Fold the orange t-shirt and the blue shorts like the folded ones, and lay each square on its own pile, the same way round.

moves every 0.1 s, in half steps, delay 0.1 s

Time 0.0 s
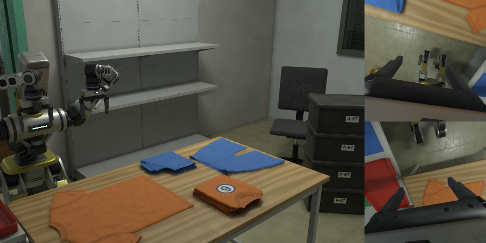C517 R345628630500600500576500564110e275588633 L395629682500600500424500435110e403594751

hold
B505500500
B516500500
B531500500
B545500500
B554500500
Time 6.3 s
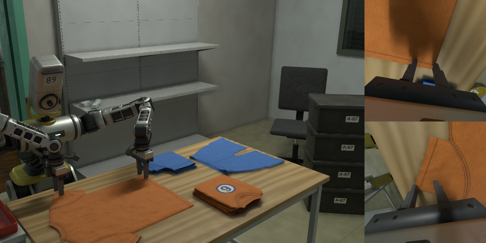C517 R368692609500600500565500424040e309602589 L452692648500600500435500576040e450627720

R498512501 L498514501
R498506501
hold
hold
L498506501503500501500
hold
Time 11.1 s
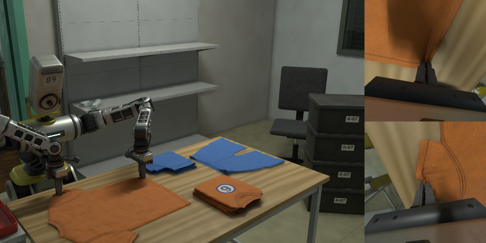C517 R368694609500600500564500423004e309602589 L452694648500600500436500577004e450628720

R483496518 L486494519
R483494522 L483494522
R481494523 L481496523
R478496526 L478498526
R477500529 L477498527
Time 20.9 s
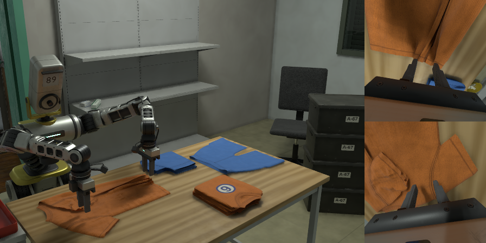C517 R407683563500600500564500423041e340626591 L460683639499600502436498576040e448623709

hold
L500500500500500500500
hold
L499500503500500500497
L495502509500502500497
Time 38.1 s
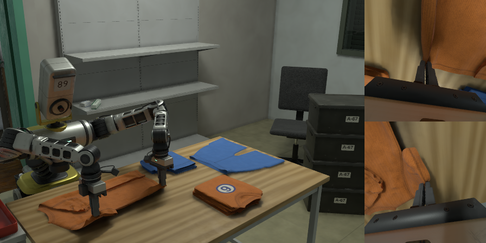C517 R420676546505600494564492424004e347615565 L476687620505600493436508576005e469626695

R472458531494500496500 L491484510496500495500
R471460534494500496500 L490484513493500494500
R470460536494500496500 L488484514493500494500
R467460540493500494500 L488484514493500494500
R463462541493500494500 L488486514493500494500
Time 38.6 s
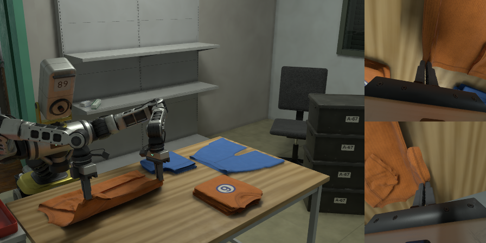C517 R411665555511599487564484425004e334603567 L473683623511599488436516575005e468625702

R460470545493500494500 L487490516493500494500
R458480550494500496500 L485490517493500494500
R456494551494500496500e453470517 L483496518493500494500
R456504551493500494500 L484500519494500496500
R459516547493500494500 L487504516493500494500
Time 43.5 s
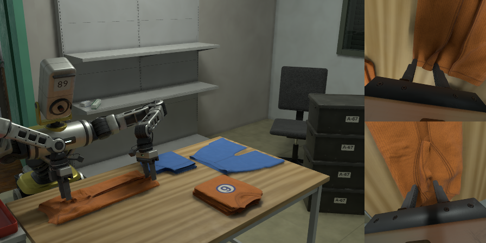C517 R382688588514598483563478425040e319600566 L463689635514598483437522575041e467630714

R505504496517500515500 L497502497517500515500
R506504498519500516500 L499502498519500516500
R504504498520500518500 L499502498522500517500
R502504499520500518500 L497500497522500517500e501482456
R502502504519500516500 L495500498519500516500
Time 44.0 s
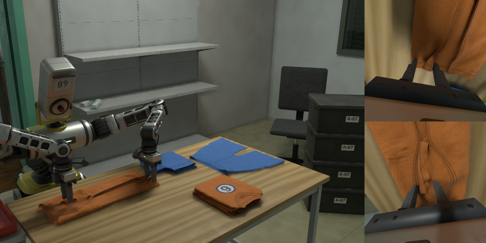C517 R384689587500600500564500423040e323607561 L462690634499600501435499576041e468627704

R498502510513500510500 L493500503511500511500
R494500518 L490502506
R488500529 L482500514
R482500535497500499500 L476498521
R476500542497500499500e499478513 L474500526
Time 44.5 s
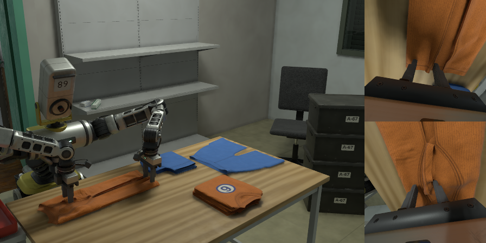C517 R382689592494600508564510424040e324607561 L459690636493599508436490576041e468627704

R476500547 L472500527
R478500546499500498500 L470500527
R480500541499500498500 L472500527
R487500531497500499500 L478500524
R493500525 L482500520
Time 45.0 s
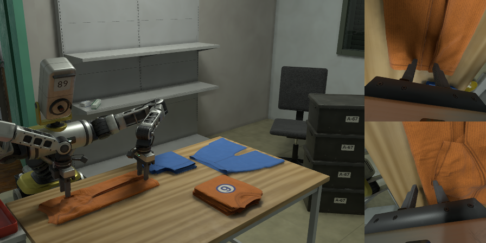C517 R376689604495600506564508424040e325603565 L452690643493600507436490576041e468628710

R500494515497500497500 L486494514499500498500
R503488507495500493500 L489486511496500495500
R503478503493500494500 L493476509494500496500
R503468503493500494500 L495470509494500496500e491490519
R503464503493500494500 L497464508496500495500
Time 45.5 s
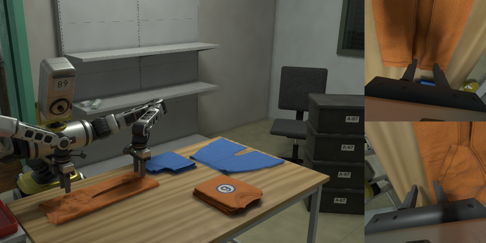C517 R376685607499600501564501424040e324599568 L449686647496600504436494576041e466628715

R503466501494500496500 L499462507496500495500
R503468501494500496500e485482515 L500466504496500495500
R503472501496500495500e486484514 L499472503497500497500
R501484502e492492508 L499484503
hold
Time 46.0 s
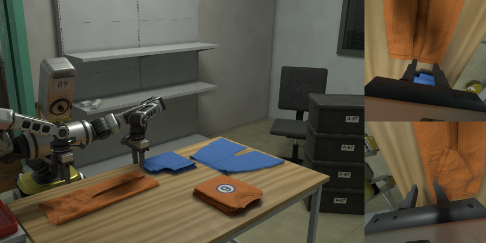C517 R377677607503600496564495424040e320595571 L448678648500600501435500576041e465627718

hold
hold
B499500501
B499500510
L500500500 B498500527
B497500545
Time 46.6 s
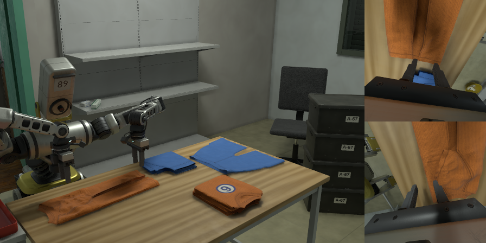C517 R378677608504600496566495425040e323595570 L448677650500600501434500575041e463627722

R501500502 L501500502 B495500556
B495500560
B495500558
L500500500 B496499548
B498499532
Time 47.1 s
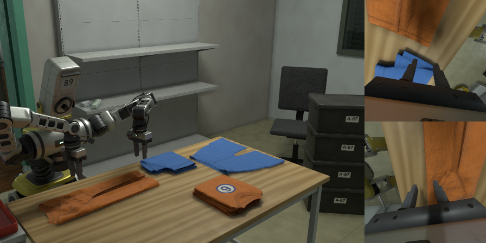C517 R388677618504600497580495440040e342595569 L448677674500600500420500560041e447627747

B499500514
R499500498 L501500497
hold
hold
hold
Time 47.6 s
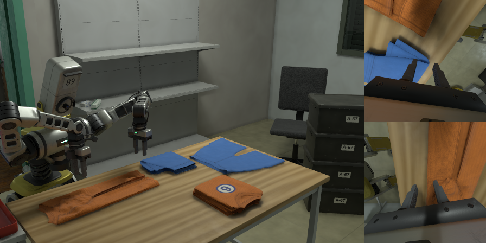C517 R389677620504600497582495443040e344595569 L447677678500600500417500557041e445627749

hold
R514500492500494500500 L498502496498494501500
R527500482501488502500 L499502492497488499500
R536502477501484502500 L498502490497484499500
R540500477500482500500 L497502488497482499500
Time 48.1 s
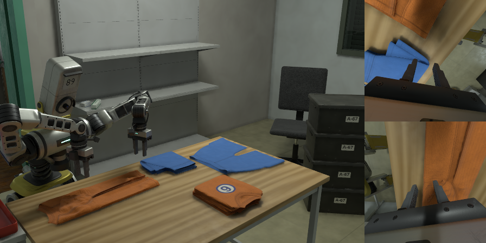C517 R394677616504600498586496450040e346598567 L447677676500600499413501550041e445626749

R545500477500478500500 L497504486496480502500
R548500476499476503500 L497506486496478500500
R553500476499476503500 L497504486496476500500
R556500479501474502500e530516500 L496504484496476500500
R560500482501472502500 L495504483494474500500
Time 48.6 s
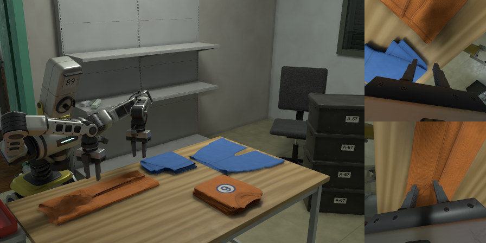C517 R408677610502600499595498470040e353603565 L446678672501600495405502531041e446625747

R560500484501472502500 L495506483494472500500
R560500488500470500500 L495506483494470500500
R559500495500470500500 L494506481494470500500
R557500502501470502500 L494506481494470500500e500486489
R555502508501468502500 L495506483496470500500
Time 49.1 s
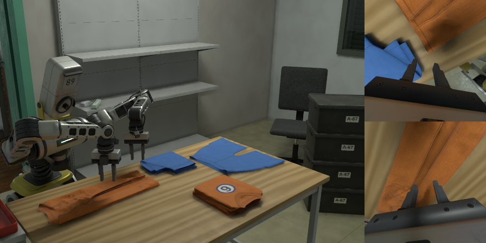C517 R424677608500600500600500498040e365610568 L445680667503599490400503503041e446623745

R551502514501468502500 L495506483496470500500
R551502520503470501500 L496506480493470499500
R551504524503470501500 L496506480493470499500
R552506526502470499500 L494504481494470500500
R552508531502470499500 L495506483494470500500
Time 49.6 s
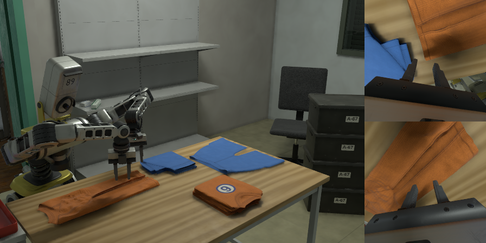C517 R438678614499600502596501527040e377616576 L443682662507599486403503474041e447621741

R552512531503472501500 L495506483494472500500
R552512531504474500500 L495506483496472500500
R550512531503474501500 L496504484496474500500
R548512532502476499500 L496504484496476500500e500486485
R546512533502478499500 L497504486496478500500e498484486
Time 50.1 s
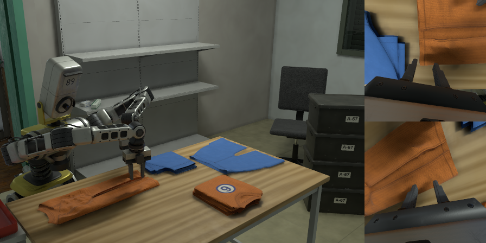C517 R452681622497600504587501550040e388624589 L442683658511598484413502450041e448618737

R541512531502480499500 L497504486496480500500
R537512528503482501500 L497502488496482500500
R532510526503484501500 L496502491496484500500
R529508523502486499500 L496502491496486502500
R519504514 L498502494498492501500
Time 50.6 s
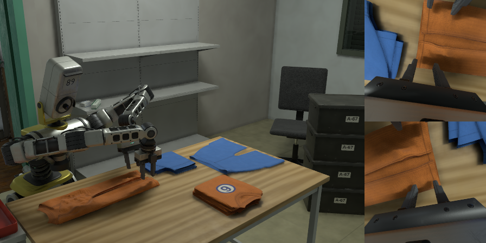C517 R461684630495600506577500564040e395632604 L441684655514597483423500437041e448616733

R506502504500498500500
hold
hold
R500506500 L500508500
R500514500 L500514500
R500522500 L502520499
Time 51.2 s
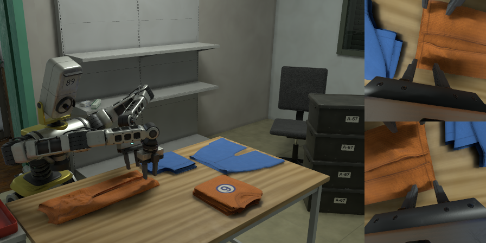C517 R462685630495600506576500564040e396633606 L441685654514597482423500436041e449616733

R500526500 L502524499
R498528501 L502526499
R498526501 L500526500
R500522500 L499522498
R500518500 L500518500
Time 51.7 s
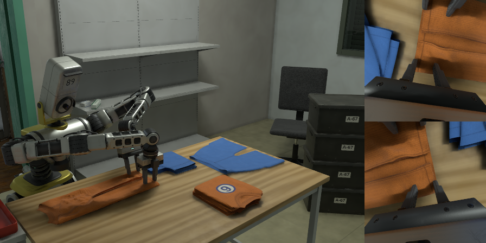C517 R462692631495600506577500564040e396636604 L441692654514597482423500436041e451618731

R500510500
hold
L502504499
Le498494496
hold
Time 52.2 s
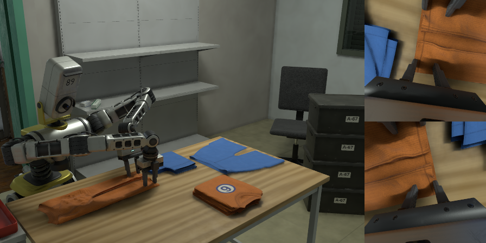C517 R462693631496600506577500564040e396636604 L441693654515597482423500436041e451618730

hold
R500504500500500500497 L500504500500500500497
R500504500500500500496 L500502500500500500496
L500502500500500500508
R500504500498500501497
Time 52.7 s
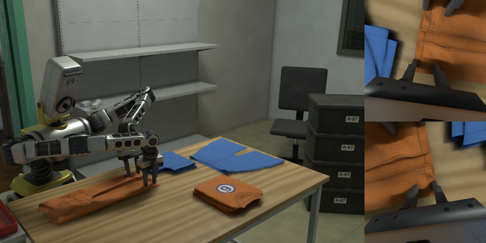C517 R462693631496600506577499564036e396636603 L441693654515597483423500436041e451617730

hold
R500504500500500500497
L500504500501500502497
R500504500501500502497
L500502500500500500497
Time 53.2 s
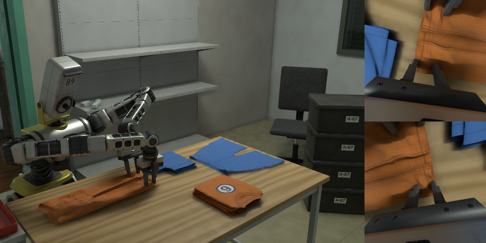C517 R462693631496600505577499564028e396636604 L441693654515597483423500436036e451618730

R500504500500500500497
L500504500500500500497
R500504500498500501497
L500504500501500502497
R500504500501498502497
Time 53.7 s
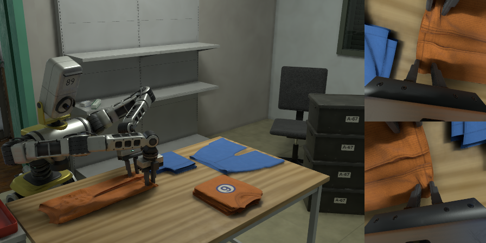C517 R462693631496600505577500564022e396636604 L441693654515597483423500436027e451617730

L502504499500500500497
R500504500500500500497
L501502502500500500497
R500504500498500501497
L500504500499500503497
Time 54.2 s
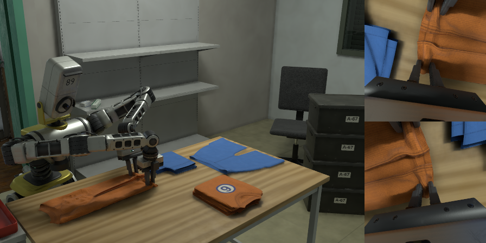C517 R462693631496600506576499565017e396636604 L441693654515597483424501436021e451617730

R500504500501500502497
L500504500500500500497
R497504499500500500497
L500504500500500500497
R500504500
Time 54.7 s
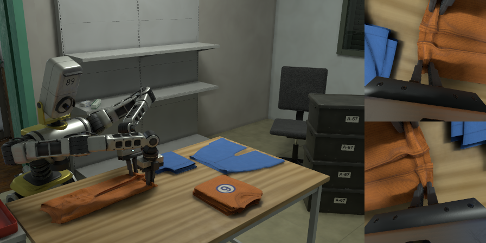C517 R462693631496600505576500565011e396636603 L441693654515597483424500436014e451618730

R500504500501500502497 L500504500501500502497
hold
L501504502500500500497
hold
hold
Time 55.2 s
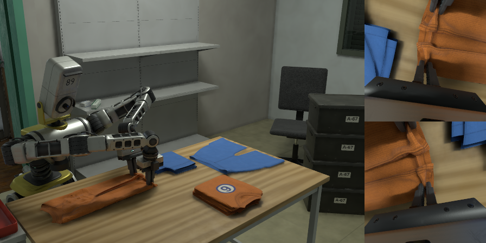C517 R462693631496600506576499565007e396636604 L441693654515597482424500435008e451618730

hold
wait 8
R500504500498500501497 L502504499501500502497e504510500
Le512530504
Le518546506
Le518550506
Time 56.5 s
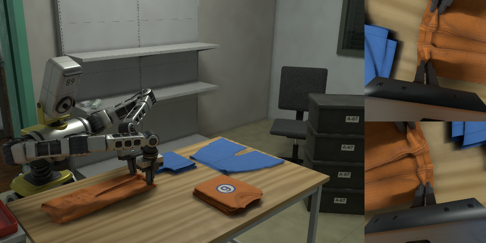C517 R462693631496600505576500565005e396636604 L441693654514597482424499435006e453623731

Le515550505
R500504500500500500506 Le512548504
Le512548502
Le510548498
L501502502e508548499
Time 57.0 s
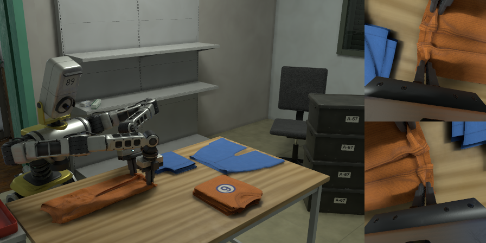C517 R462693631496600505576500565006e396636604 L441693654514597482424499435006e456636732

R500500500 L501498502e506540498
R499484498501500502500 L500484500e503518497
R498466496 L499468498
R495458493501500502500 L496458495
R490456491 L492456492501500502500
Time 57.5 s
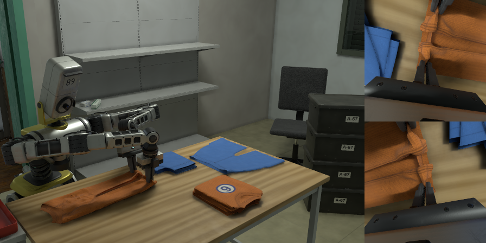C517 R461687630495600506576500565006e396634604 L441687653514597482424499435006e457639731

R486454488499500503500 L486456486
R481454486500500504500 L481454484501500502500
R476456479e486464477 L476454479499500503500
R472456475501500502500 L473456477500502504500
R469458472502500504500 L470458474
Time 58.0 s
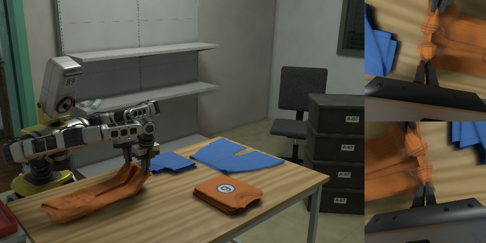C517 R456675625493600506576502565006e392625598 L435675649511598483423498436006e458632724

R469460472 L468460470501500502500
R465462469500500504500 L465462469499500503500
R463462468 L463462468500500504500e492464456
R464462470500500504500 L463462468
R465460469 L465462469500500504500
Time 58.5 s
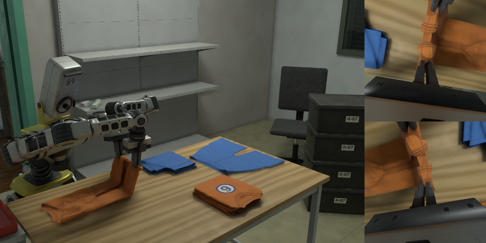C517 R446664617490599506576504565006e385618588 L426664640509598483424496436006e457623711

R465460469502502504500 L466460471
R464458470502502504500 L465458469499500503500
R463456468500500506500 L462456466500500504500
R462454466 L459456465
R459458463500500504500 L457458464500500504500
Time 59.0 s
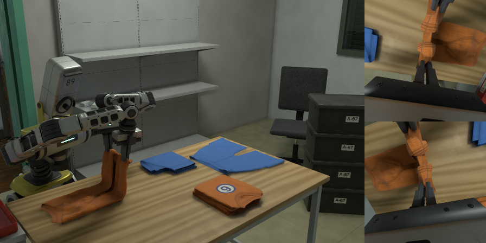C517 R437652608486599507576506564006e378612580 L416652631506598483424493436006e452615699

R453462459500500504500 L453462459
R449472456500500504500e454478467 L451472455500502504500
R446482453500500504500e446472468 L446482453
R445496451502500506500e446482464 L446496453500500504500
R446508453502500506500 L446508453
